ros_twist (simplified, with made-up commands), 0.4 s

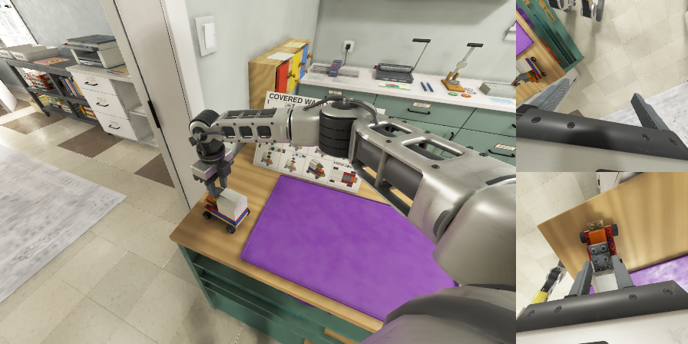R 537 -93 120, 1 0 -100, 56 -83 0, 35. L 359 291 422, 0 0 -100, 0 100 0, 110. Base. Head -24 42. Camera 116 -34 558, 68 -30 -67, -41 -91 0

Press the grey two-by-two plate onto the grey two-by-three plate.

right_twist: {linear: {x: -0.026, y: -0.006, z: 0.128}, angular: {x: 0.00, y: 0.00, z: 0.00}}
right_gripper: {position: 0.035}
left_twist: {linear: {x: 0.000, y: 0.000, z: 0.000}, angular: {x: 0.00, y: 0.00, z: 0.00}}
left_gripper: {position: 0.110}
cmd_vel: {linear: {x: 0.000, y: 0.000}, angular: {z: 0.000}}
head: {pan: 0.00, tilt: 0.00}
